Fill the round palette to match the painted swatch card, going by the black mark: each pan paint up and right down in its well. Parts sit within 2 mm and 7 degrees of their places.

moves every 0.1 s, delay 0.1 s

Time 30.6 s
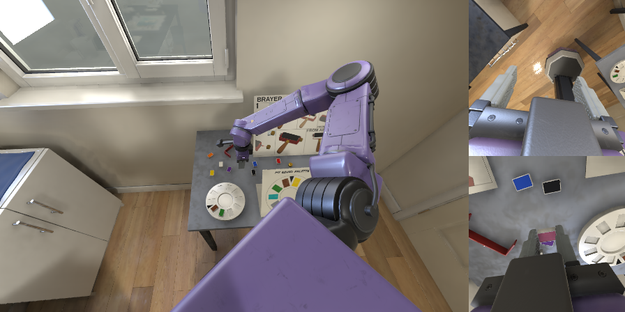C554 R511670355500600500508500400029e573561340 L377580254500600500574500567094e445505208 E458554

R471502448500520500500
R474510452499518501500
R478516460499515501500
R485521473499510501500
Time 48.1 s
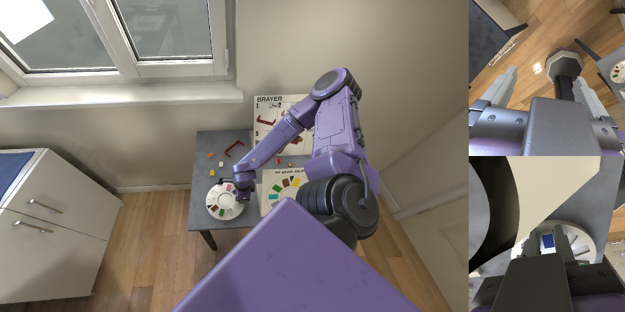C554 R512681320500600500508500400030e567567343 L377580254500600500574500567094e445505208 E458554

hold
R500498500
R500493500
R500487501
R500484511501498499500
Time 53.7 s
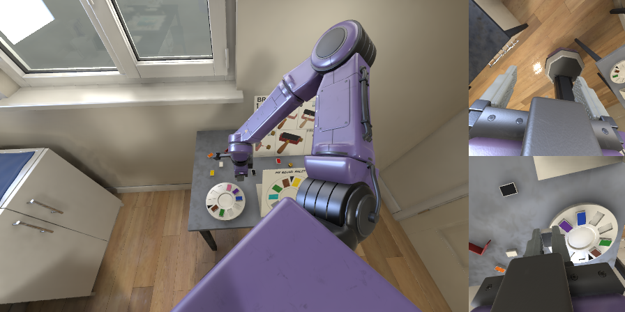C554 R510667336502600500502500400018e557543338 L377580254500600500574500567094e445505208 E458554

R494509468500524502500
R497511467500524501500
R500513466500524501500
R502515466500522500500
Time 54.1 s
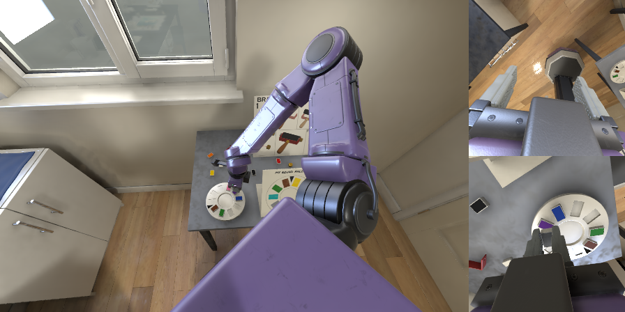C554 R507670325500600500474500403018e554546340 L377580254500600500574500567094e445505208 E458554

R504517466500520501500
R504516470500515500500
R504514475500510501500
R503509485500505500500
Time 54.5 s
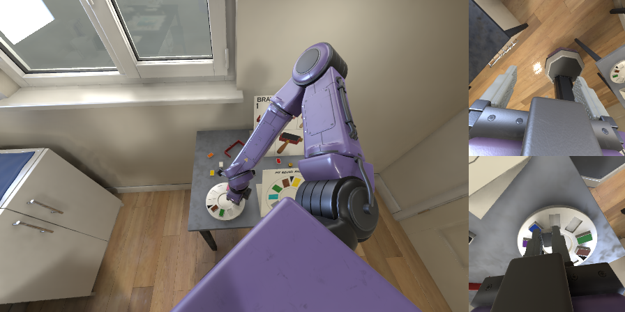C554 R508675314500600500452500412018e552555343 L377580254500600500574500567094e445505208 E458554

R502505492
hold
hold
hold
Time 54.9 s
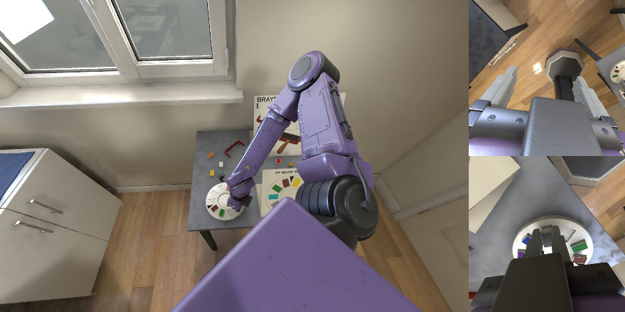C554 R509678310500600500448500415018e550558344 L377580254500600500574500567094e445505208 E458554

R500501500
R500503500
R500506500
R500507501
R500507500
R500506500
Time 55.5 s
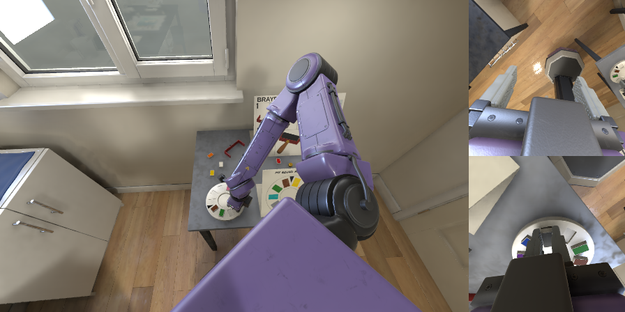C554 R509679310500600500448500415018e550560344 L377580254500600500574500567094e445505208 E458554

R500506500
hold
hold
R500501500
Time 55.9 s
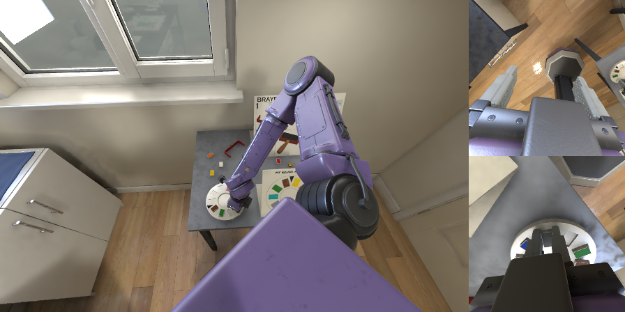C554 R509681310500600500448500414018e549561345 L377580254500600500574500567094e445505208 E458554

hold
hold
R500500500
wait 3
R500500500500500500514
R500500500500500500507
hold
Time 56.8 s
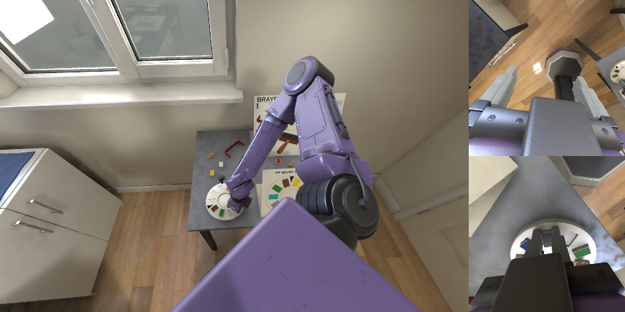C554 R509681310500600500448500414029e549561345 L377580254500600500574500567094e445505208 E458554

R500495500
R500489501
R500484510500499500500
R501483522499497499500
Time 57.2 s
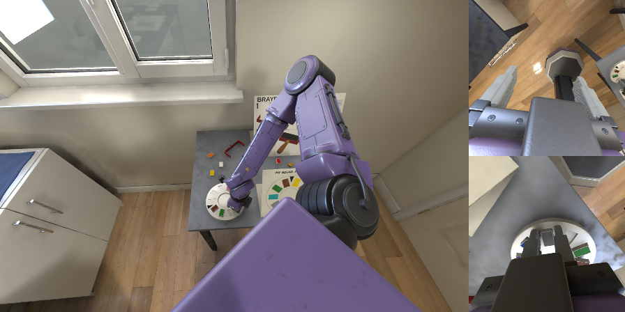C554 R509680310500600500448500415025e550560344 L377580254500600500574500567094e445505208 E458554

R505486539498496497500
R510489552498495496500
R519493560498494495500
R526496561498493495500
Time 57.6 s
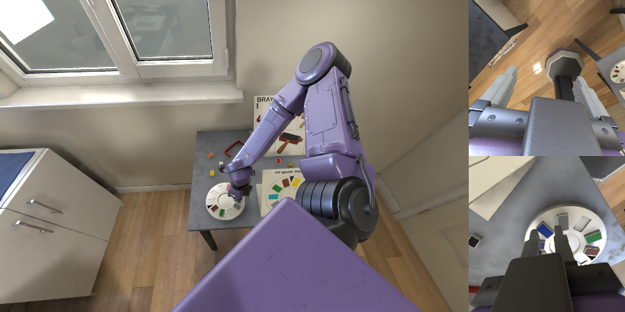C554 R510675321502600499452500413025e554552342 L377580254500600500574500567094e445505208 E458554

R536499558497492494500
R544500553497491493500
R553499546497489493500
R558497539498487493500
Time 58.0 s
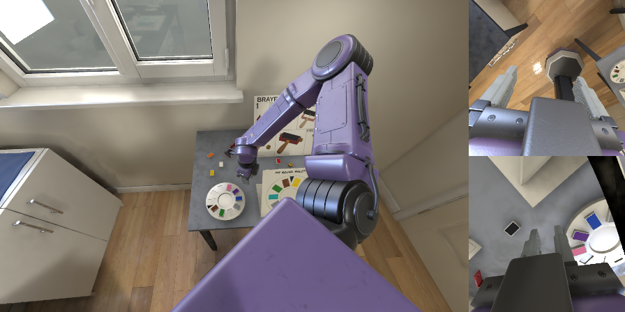C554 R521674341509600496459500409025e562549340 L377580254500600500574500567094e445505208 E458554

R563495531498486493500
R566494526499486493500
R569494522499485493500
R570494519499485493500
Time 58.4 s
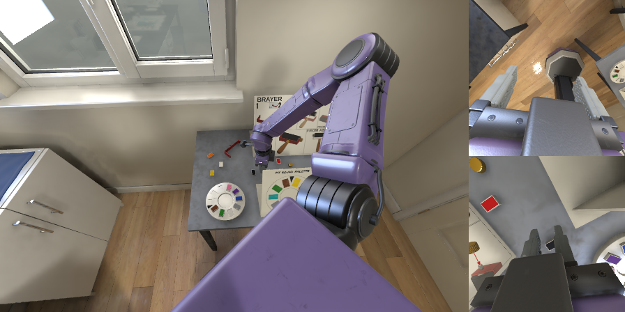C554 R541673353516599495474499404025e571547336 L377580254500600500574500567094e445505208 E458554

R570495517499484493500
R570495516500484492500
R570496515500484492500
R570497515500484492500e499492496
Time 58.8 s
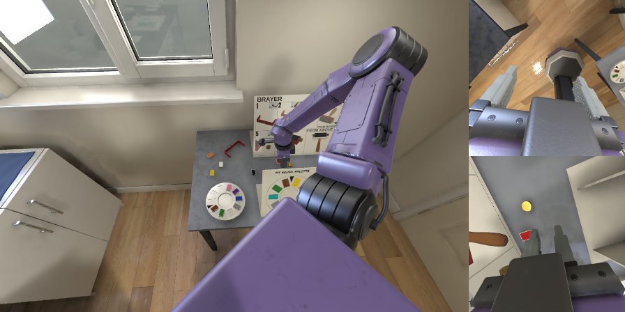C554 R565671359524597497491500400025e577543332 L377580254500600500574500567094e445505208 E458554

R570498516500484493500e494495500
R570500517501484493500
R570503518501485493500
R568507518501486493500
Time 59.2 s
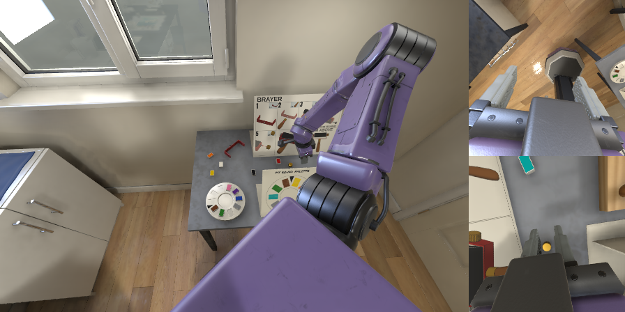C554 R588670365532595503510500400025e576541331 L377580254500600500574500567094e445505208 E458554

R564511515501487494500
R557514512501489495500
R544514509501492496500
R532513506501495497500
